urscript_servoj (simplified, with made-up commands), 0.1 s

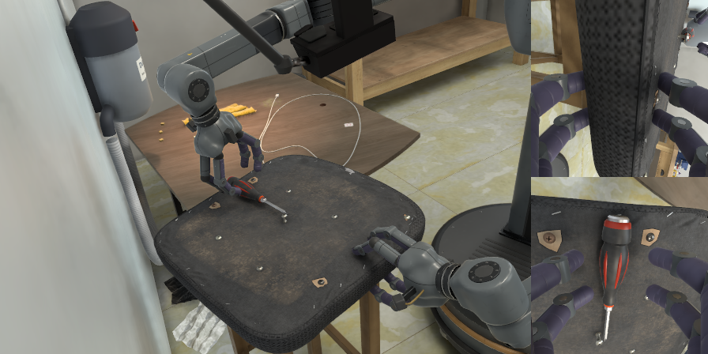R joints 73 48 -76 42 -99 99 -12, 667 -477 258, -27 4 -96, -96 -9 27, 66, tips 22 -46 176, 22 39 176, -22 39 176, -22 -40 176. L joints 38 15 -51 49 -69 66 -100, 648 -111 167, -11 -90 -42, -4 -42 91, 63, tips 22 46 175, 22 -37 175, -22 -36 175, -22 45 175. Torso joints 526. Camera 1243 318 873, -53 -65 -54, -71 69 -14
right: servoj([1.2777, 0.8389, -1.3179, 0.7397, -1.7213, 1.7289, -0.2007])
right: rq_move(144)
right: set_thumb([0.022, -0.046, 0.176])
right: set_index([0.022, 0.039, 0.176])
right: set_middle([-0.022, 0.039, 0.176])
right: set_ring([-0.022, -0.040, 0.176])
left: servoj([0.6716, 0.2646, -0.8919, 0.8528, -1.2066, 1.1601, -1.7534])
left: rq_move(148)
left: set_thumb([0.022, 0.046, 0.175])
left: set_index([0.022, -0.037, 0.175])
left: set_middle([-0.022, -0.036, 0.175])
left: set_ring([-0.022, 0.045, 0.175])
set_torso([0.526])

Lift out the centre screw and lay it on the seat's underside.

right: servoj([1.2559, 0.9719, -1.2722, 0.9615, -1.6827, 1.6481, -0.1229])
right: rq_move(136)
right: set_thumb([0.022, -0.045, 0.176])
right: set_index([0.022, 0.045, 0.176])
right: set_middle([-0.022, 0.045, 0.176])
right: set_ring([-0.022, -0.045, 0.176])
left: servoj([0.6806, 0.2669, -0.9030, 0.8578, -1.2226, 1.1581, -1.7445])
left: rq_move(173)
left: set_thumb([0.022, 0.014, 0.166])
left: set_index([0.023, 0.005, 0.159])
left: set_middle([-0.021, 0.006, 0.157])
left: set_ring([-0.022, -0.003, 0.160])
